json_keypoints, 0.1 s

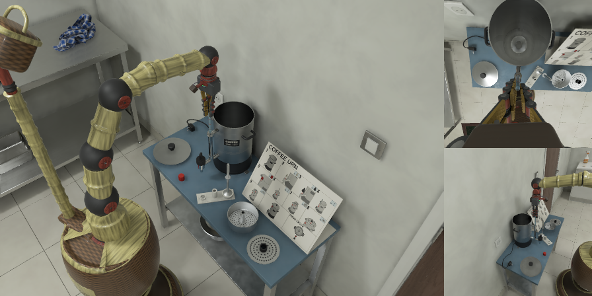R 590 -109 407, 0 0 -100, -19 -98 1, 8. Base. Camera -473 -905 1557, 57 39 -72, 57 -82 0
{"arm": {"points": [590.2, -108.2, 526.6, 592.3, -94.8, 406.5, 586.9, -122.7, 406.7]}, "base": [0.0, 0.0, 0.000]}

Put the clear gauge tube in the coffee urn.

{"arm": {"points": [588.8, -108.3, 485.1, 590.5, -99.0, 365.0, 586.7, -118.7, 365.1]}, "base": [0.2, 0.1, 0.000]}
